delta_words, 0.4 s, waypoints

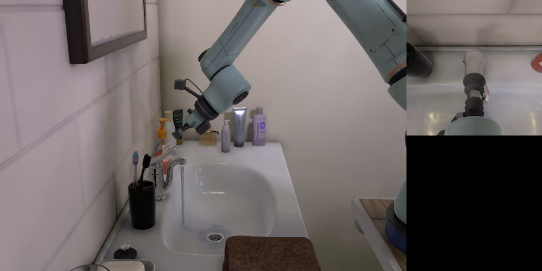R -76 337 1059, -74 68 6, -8 -17 98, 40. Camera 1367, 0 30 95, 100 0 0

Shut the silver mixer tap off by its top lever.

R left 14 down 28 near 1 tipleft 1
